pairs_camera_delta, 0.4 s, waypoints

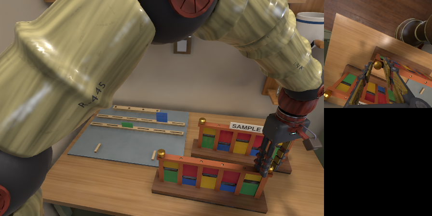R 320 173 597, 1 83 56, -97 15 -19, 36. Base. Camera 1490, -2 -82 -57

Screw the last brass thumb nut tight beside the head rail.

position x=+0 y=+0 z=+0 rotation rx=-0.6 ry=-42.2 rz=-29.3 | base forward=+1 left=+0 turn_left=+0.0
